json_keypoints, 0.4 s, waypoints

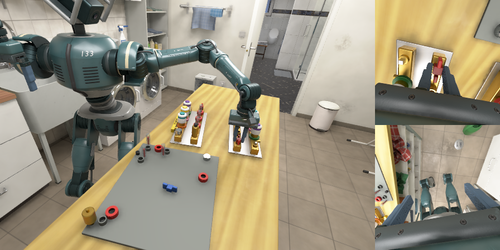R 347 -63 1152, 0 0 -100, 0 -100 0, 110. L 200 682 922, 0 0 -100, -16 -99 0, 21. Base. Camera 870 473 1383, -85 -1 -52, -5 100 6
{"right": {"points": [346.8, -62.6, 1272.4, 346.9, 2.4, 1152.4, 346.8, -127.6, 1152.4]}, "left": {"points": [199.6, 682.0, 1041.9, 196.7, 662.0, 921.8, 203.3, 702.8, 921.9]}, "base": [0.0, 0.0, 0.000]}

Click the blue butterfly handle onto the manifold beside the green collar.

{"right": {"points": [346.9, -62.8, 1272.3, 347.0, 2.2, 1152.3, 347.0, -127.8, 1152.2]}, "left": {"points": [200.4, 681.6, 1045.9, 195.8, 658.1, 925.8, 204.2, 706.4, 926.0]}, "base": [0.0, -0.2, 0.000]}
